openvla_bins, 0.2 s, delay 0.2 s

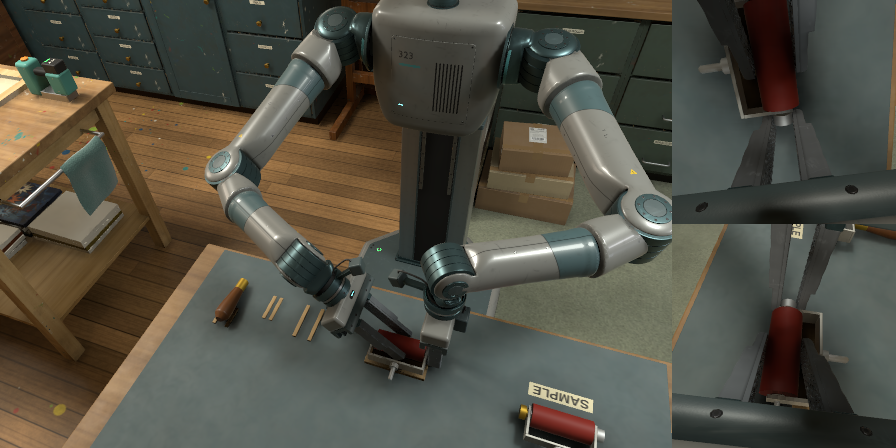R 126 233 979, 73 62 28, -35 69 -63, 39. L 193 251 961, 8 69 72, 35 -70 63, 21. Camera 915, -7 -69 -72

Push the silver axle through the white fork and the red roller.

128 128 128 128 128 128 58 128 128 128 128 128 128 0
